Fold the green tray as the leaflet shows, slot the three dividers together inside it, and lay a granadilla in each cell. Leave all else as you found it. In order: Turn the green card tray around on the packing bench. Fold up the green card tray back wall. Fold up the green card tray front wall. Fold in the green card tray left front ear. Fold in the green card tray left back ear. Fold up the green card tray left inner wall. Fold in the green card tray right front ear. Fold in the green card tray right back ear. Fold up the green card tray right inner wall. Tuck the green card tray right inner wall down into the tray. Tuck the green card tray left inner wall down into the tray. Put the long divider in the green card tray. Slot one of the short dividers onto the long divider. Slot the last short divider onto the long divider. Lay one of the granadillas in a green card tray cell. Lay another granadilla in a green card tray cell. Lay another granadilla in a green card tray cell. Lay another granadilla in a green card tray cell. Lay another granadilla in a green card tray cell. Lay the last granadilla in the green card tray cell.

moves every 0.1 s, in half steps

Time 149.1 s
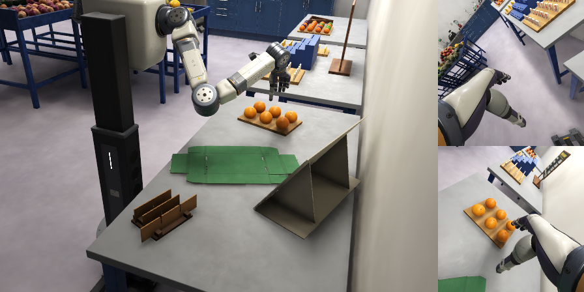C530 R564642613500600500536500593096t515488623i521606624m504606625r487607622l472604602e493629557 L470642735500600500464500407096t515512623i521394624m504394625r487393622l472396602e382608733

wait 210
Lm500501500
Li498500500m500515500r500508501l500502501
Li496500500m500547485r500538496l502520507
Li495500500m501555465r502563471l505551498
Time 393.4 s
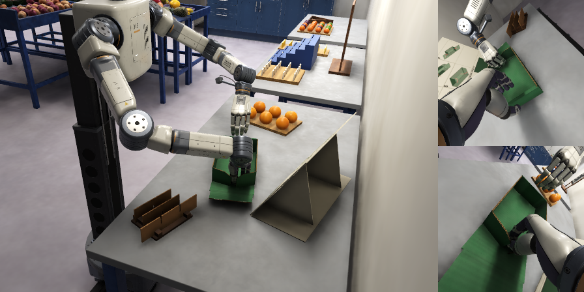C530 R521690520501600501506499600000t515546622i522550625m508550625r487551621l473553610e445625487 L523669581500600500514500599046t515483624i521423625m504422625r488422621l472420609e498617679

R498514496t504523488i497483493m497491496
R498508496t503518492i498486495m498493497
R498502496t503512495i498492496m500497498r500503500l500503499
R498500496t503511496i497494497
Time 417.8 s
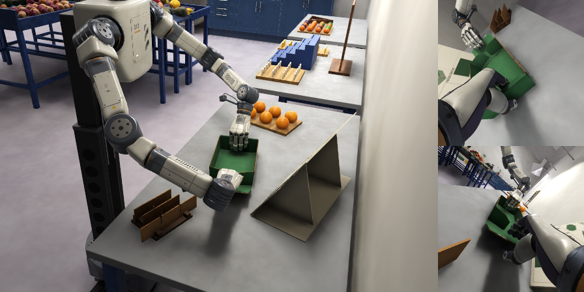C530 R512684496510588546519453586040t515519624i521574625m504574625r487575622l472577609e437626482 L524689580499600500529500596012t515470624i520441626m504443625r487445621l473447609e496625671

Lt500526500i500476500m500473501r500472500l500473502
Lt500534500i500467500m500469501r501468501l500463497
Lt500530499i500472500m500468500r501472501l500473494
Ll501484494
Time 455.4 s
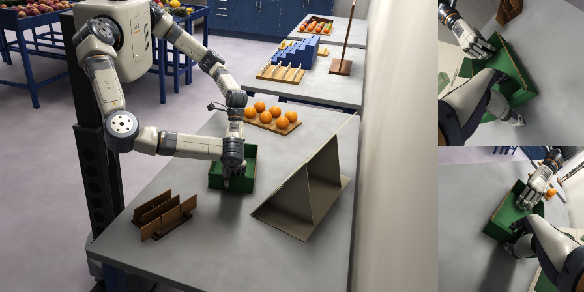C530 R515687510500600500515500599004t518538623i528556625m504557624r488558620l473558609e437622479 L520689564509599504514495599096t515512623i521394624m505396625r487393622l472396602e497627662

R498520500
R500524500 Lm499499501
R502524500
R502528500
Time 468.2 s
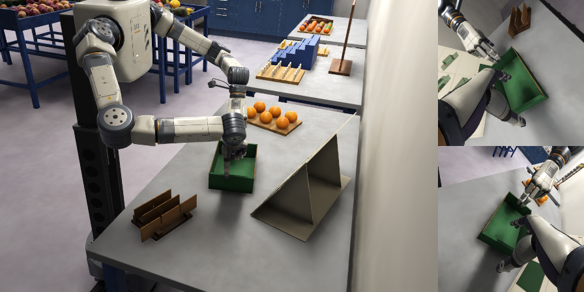C530 R515667510500600500514500599096t515488623i524603625m506606625r490539570l479538562e435615474 L520666564509599506513493599096t515512623i523394624m506393625r490459566l479461560e503617664

Ri500503499r500500498l501500498 B500498499
Rr500500498 B499488492
Rr500500498 B496473482
Rl500501499 B494457472
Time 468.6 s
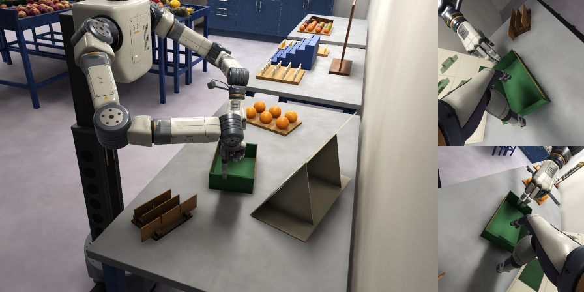C530 R512667505500600499516501599096t515488623i524604625m506606625r490539568l479538560e431615468 L519666559509599505516493599096t515512623i523394624m506393625r490459566l479461560e503617657

Rr500501499 B495447466
Rr500501499 B496445465
B497452470
Rr500501499 B498467479
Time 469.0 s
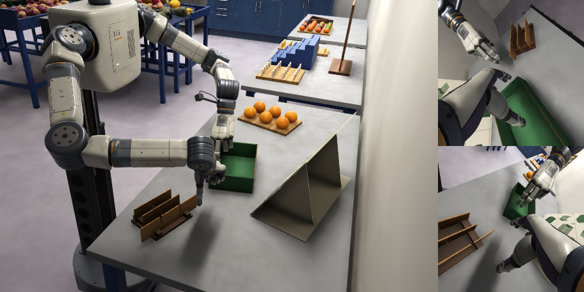C530 R494668472500600501526499597096t515488623i524604625m506606625r490540567l479539560e411615446 L506666524510599506525492597096t515512623i523394624m506393625r490459566l479461560e501617627

B499485490
hold
hold
hold
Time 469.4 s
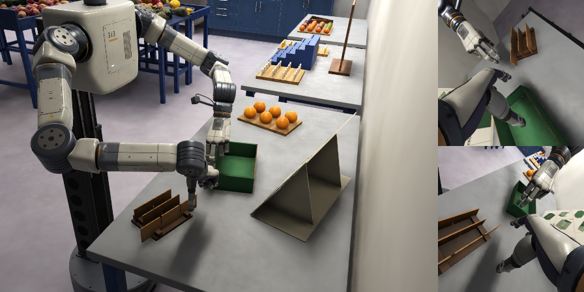C530 R491667469500600500527500596096t515488623i524604625m506606625r490540566l479539560e408615442 L504666521510599505526493596096t515512623i523394624m506393625r490459566l479461560e500617622

hold
hold
hold
hold
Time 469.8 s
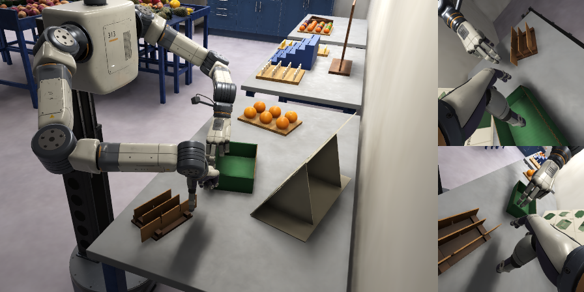C530 R491667468500600500527500596096t515488623i524604625m506606625r490540566l479539560e408615442 L504666520510599505526492596096t515512623i523394624m506393625r490459566l479461560e500617622

hold
hold
hold
hold
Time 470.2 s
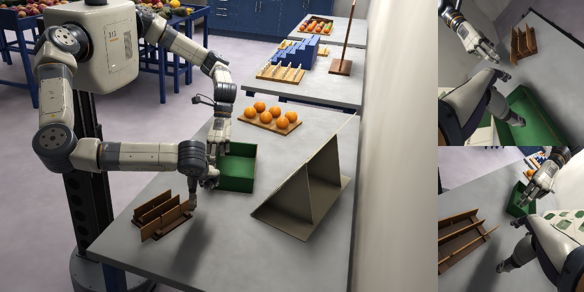C530 R492667468500600500527500596096t515488623i524604625m506606625r490540566l479539560e408615442 L504666521510599505526493596096t515512623i523394624m506393625r490459566l479461560e500617622

hold
hold
R496500500500498500500t500501501i500499500m500499500 L500500498500498500500t500498501i500501501m500502500
R475496497500490500500t500518502i500488501m500488500 L492496485498488500500t500482501i500516501m500512500
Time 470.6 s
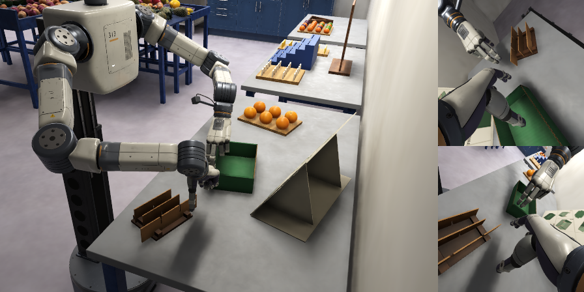C530 R491667468500600500527500596096t515488623i524603625m506606625r490540566l479539560e408615442 L504666521510599505526493596096t515512623i523394624m506394625r490459566l479461560e500617622

R447492492500480500500t500517501i500489500 L484494468498476502500t500483501i500515501m500512500
R408488488500468500500t500513500i500492499m500488500 L472490447496460502500i500511500m500512500
R382486485500458500500t500510500i500492499m500488500 L464486430496448502500t500489500i501510500m500512500
R365484483500452500500t500514500i500489500m500488500 L461484420494440503500t500485500i500512500m500512500
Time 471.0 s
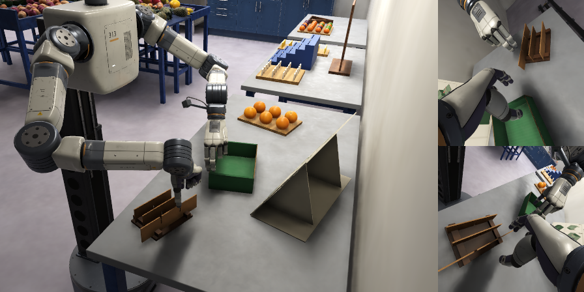C530 R476665466500600500508500600068t515507624i523590625m506590625r490540566l479539560e397612438 L500664512507600505503495600067t515493624i524412626m506410625r490459566l479461560e498619615

R365482483500450500500t500514500i500488500m500488500 L463484420494438503500t500485500i500511500m500512500
R365484483500450502500t500511500i500488500m500488500 L463492420494436503500t500489500i500511500m500512500
R367486483500450502500t500509500i500488500m500488500 L463498422494438503500t500491500i500512500m500512500
R365488483502450502500t500509500i500488500m500488500 L459506422494438503500t500492500i500513500m500512500
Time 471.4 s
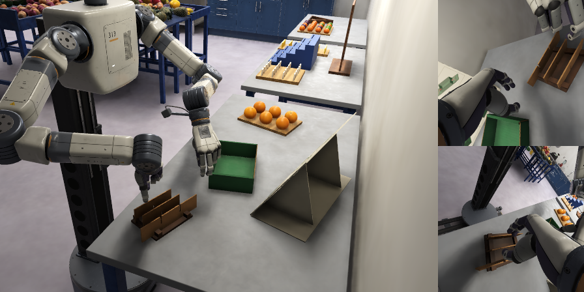C530 R450662463501600499475501597037t515522625i523574626m506574625r490540566l479539560e380603434 L492662496503600504461498592035t515477624i524428626m506426625r490459566l479461560e492625598

R365490483502450502500t501500500i500497500m500497500 L461510424494440503500t500496500i500506500m500511500e453506407
R365492483500450502500t501510497i500495498m500495498r500500499l500500499 L462518430494444503500t500497500i500505500m500505500e466486411
R367492485500450502500t500504500i500495500m500495500r499500500l499500500 L471524439496452500500t500500499m501500500e479470422
R378494486500454502500t500502500i500496500m500496500r499500500l500500501 L482534462498470500500t501491497i499507498m500503498r500500499l500500499e488474447
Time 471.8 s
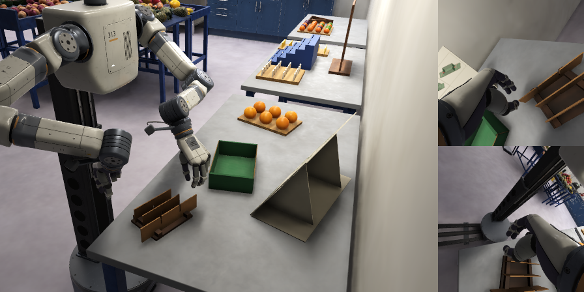C530 R423660459501600500444501583020t515531623i524566625m506566625r490540566l479539559e365586432 L485665482500600501430500571022t515472624i524436626m506435625r490459566l479461560e484624581

R394494488500460502500t500500501i500498501m500497501r500500501l500500501 L494536483498486500500t500498500i500501500m500502500r500501500e499480474
R418494491500470500500t501513496i499494498m500494497r501500499l501500499 L500528496t501493499i500504499m500504499r500500499e503490494
R443496494500478500500t500501500i500499500m500499500r501500500l501500500 L500512500t501485495i499507497m500508497r500500497l500500498
R469498495t500508498i500495499m500496499r500500498l500500499 Lt500502501i500498500m500499501r500500501l500500501
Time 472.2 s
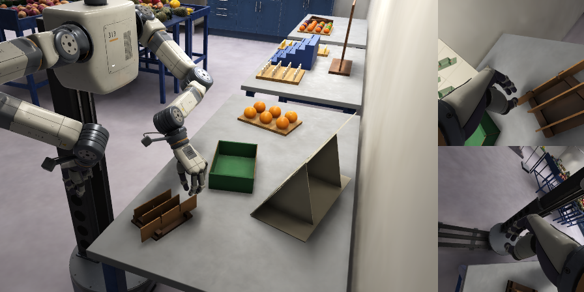C530 R406659457501600500427501568009t516537622i523561624m506561624r490540566l479539559e358571434 L484670479500600500426500567006t516462622i523442624m506440624r490460564l479461559e484621578

R488500497500496502500t499494502i501503501m500502502r499500500l500500501 Lm500497502l500500501
Rl500500501 Lr500500502
Ri500503501r500500501l501500500
hold
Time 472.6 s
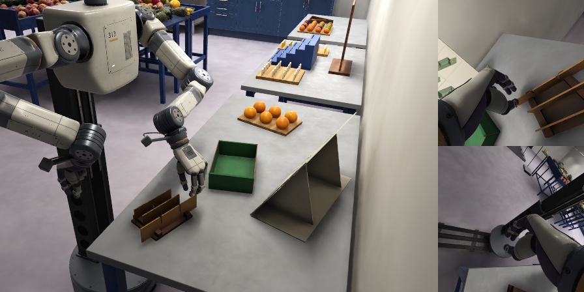C530 R405659457500600500426500567017t515532624i524563625m506563626r490540566l479539560e358570434 L484670479500600500426500567017t515469624i523437625m506437625r490460566l478461560e484621578

hold
Rt500499500
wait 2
L500512498
L500524498
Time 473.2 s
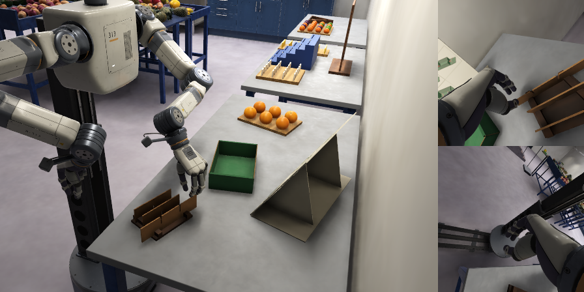C530 R405659457500600500426500567018t515530624i524563626m506563626r490540566l479539560e358570434 L484672479500600500426500567017t515469624i523437625m506437625r490460566l478461560e484621578

L500540498
L500548498
L500544500
L500530500
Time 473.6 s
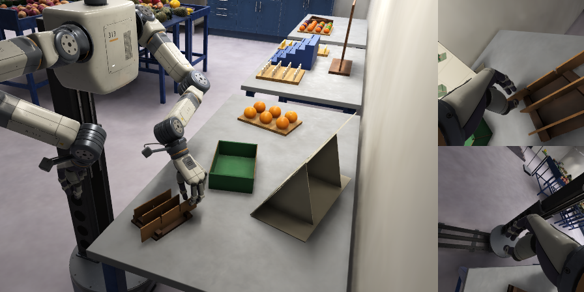C530 R405659457500600500426500567018t515530624i524563626m506563626r490540566l479539560e358570434 L484680479500600500426500567017t515469624i523437625m506437625r490460566l478461560e481625578

L502512500
hold
hold
Lt500495500i500504500m500505500
hold
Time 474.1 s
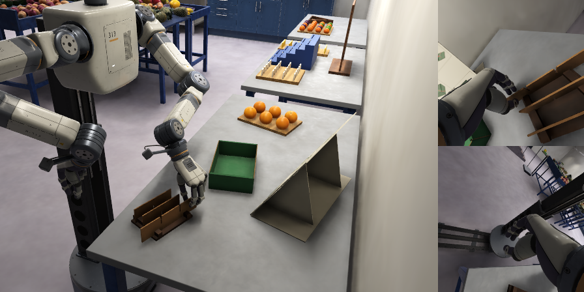C530 R405659457500600500426500567018t515530624i524563626m506563626r490540566l479539560e358570434 L484681479500600500426500567013t515467624i523439625m506439626r490460566l478461560e481625578

Lt500495500i500504500m500506500
Lt500495500i500504500m500506500
Li500504500m500506500
Lt500496500i500505500m500506500
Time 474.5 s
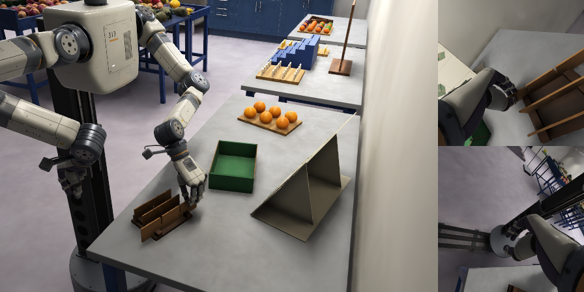C530 R405659457500600500426500567018t515530624i524563626m506563626r490540566l479539560e358570434 L484681479500600500426500567002t515462625i523444625m506446626r490460566l478461560e481625578

Lt500499500i500505500m500501499
Lt499500500i500505500m500500499
L500502500t500495498i500501499m500504498
Lt501490497i499502499m500506498r500499498l501500498
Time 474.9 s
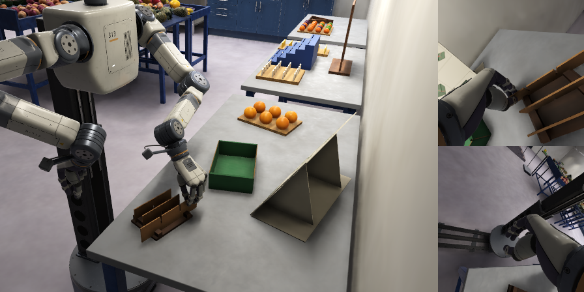C530 R405659457500600500426500567018t515530624i524563626m506563626r490540566l479539560e358570434 L484681479500600500426500567000t515462625i524447625m507448625r490460566l478461559e481625578

Lt501486495i499503498m499507497r500500497
Lr500500497l501500497
R511500505 L500496500t501488496i499504498m499507497r500500497
R530502515 L500488500r500500497l501500497
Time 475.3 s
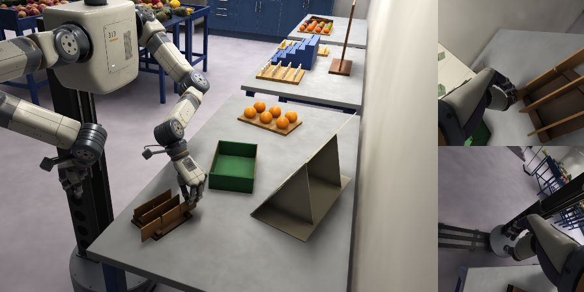C530 R406659458500600500426500567018t515530624i524563626m506563626r490540566l479539560e358571434 L484680479500600500426500567000t515461624i523447625m506448626r490460562l479461556e481625578

R560506527 L500474500r500500497
R585510539 L500460500
R604510546e572622494 L504434504500498500500r500500497l500500498e524470499
R608510548 L509406511e546442501
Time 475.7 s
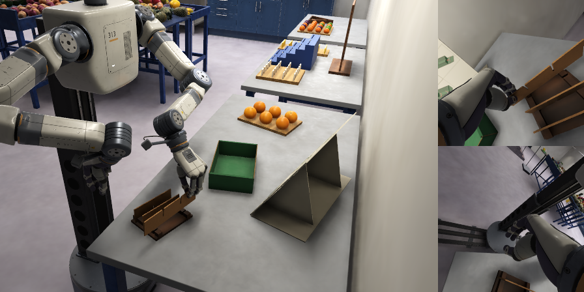C530 R422661465500600500426500567018t515530624i524563626m506563626r490540566l479539560e367589432 L484671479500600500425500567000t515461624i523446625m506448625r491460559l479461553e483623578

R610508550 L522408536500494500500e557442522
R609510552 L540438570500490500500r499499498l500499499e551476557
R609510552 L558476600502486502500e542508588
R607510552e609552524 L565496611500486502500e538514600
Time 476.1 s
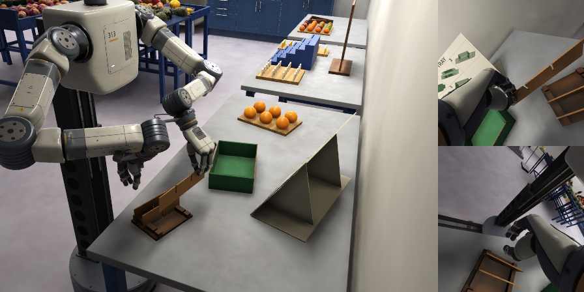C530 R444663475500600500426500567018t515530624i524563626m506563626r490540566l479539560e387609436 L492660493500600500421500561000t515461624i523446625m506448625r490459557l479460552e493617588

R600514549e607528522 L565502611500486502500r500498499l500499499
R591520542e597512521 L565504611500484500500
R564530529e567512521 L563504610502484500500
R532536514 L563504610502484500500
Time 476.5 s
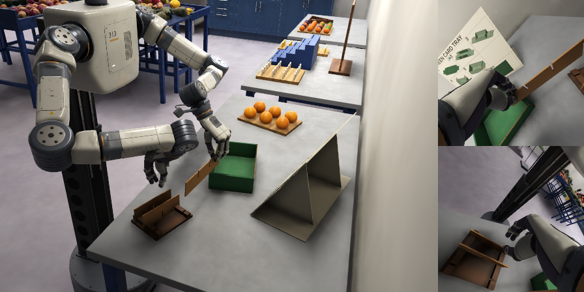C530 R460667483499600500426500567018t515530624i524563626m506563626r490540566l479539560e406613440 L505661515500600500415500553000t515461624i523446625m506448625r490458556l478459551e499617608

R509532505 L565504611502486500500
L563504610500486500500
R500504500 L563504610500486500500e500486605
L565504611500484500500e498478603
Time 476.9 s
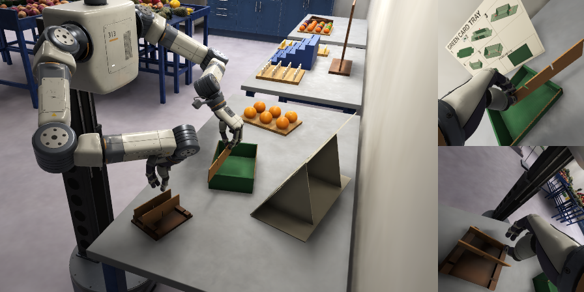C530 R460670483500600500426500567018t515530624i524563626m506563626r490540566l479539560e407615442 L517662537500600500410500544000t515461624i523446625m506448625r490458556l478459551e500616630

L562502604500484500500
L557502594500486500500
L543504576502490500500
L533504559502492500500
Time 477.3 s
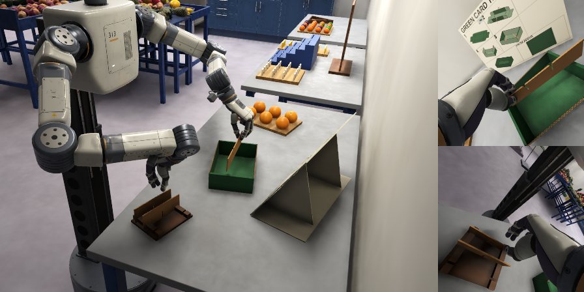C530 R460670483500600500426500567018t515530624i524563626m506563626r490540566l479539560e407615442 L527662555500600500407500536000t515461624i523446625m506448625r490458556l478459551e497612646

L520502534
L510500517
hold
hold
hold
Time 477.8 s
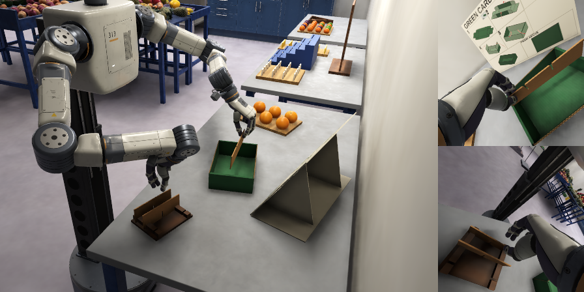C530 R460670483500600500426500567018t515530624i524563626m506563626r490540566l479539560e407615442 L529662558500600500406500535000t515461624i523446625m506448625r490458556l478459551e496611650

hold
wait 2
R498510498 L496514498499510494500m499507496r500499499l500499500
R496524498 L494526499499520488500
R496540498500498500500 L494538499
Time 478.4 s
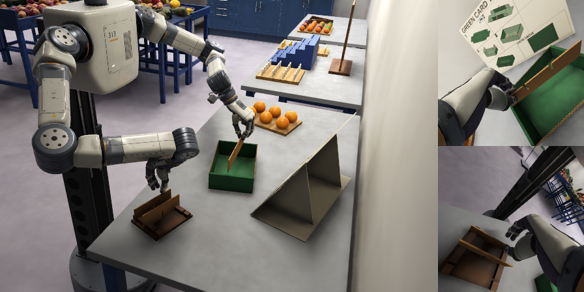C530 R460673483500600500426500567018t515530624i524563626m506563626r490540566l479539560e406615442 L529665558505600500410505542000t515461624i523446625m506449625r490457556l478458551e495612651

R498548500 L498538500e494508503
R498544498 L494544501500492500500
R500530498 L488546503500482500500
R500514498 L482548504500476500500
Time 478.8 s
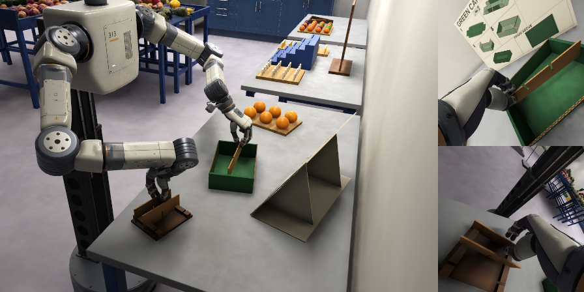C530 R459681482500600500425500566018t515530624i524563626m506563626r490540566l479539560e406618443 L527674558505600500407505536000t515461624i523446625m506449625r490457556l478458551e494616651

L482544504500474498500
L486540504500480498500
L490532501500486500500
L496524500
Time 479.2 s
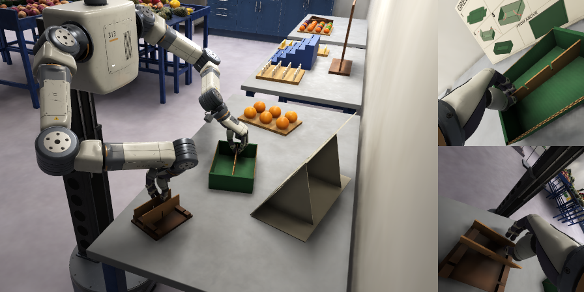C530 R459681483500600500425500566018t515530624i524563626m506563626r490540566l479539560e406618443 L525681559506600501403505525000t515461624i523446625m506449625r490457556l478458551e491622648

L500516500
hold
hold
hold
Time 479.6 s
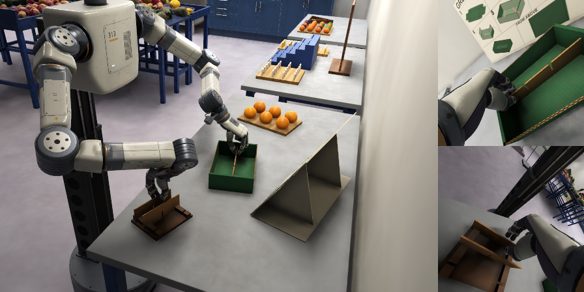C530 R459681483500600500425500566018t515530624i524563626m506563626r490540566l479539560e406618443 L525682559506600501403505524000t515461624i523446625m506449625r490457556l478458551e491623647

hold
Rt500505500i500494500m500494500 L500502500
hold
Ri500494500m500494500 Lt500489496
Rt500504500i500494499m500494499
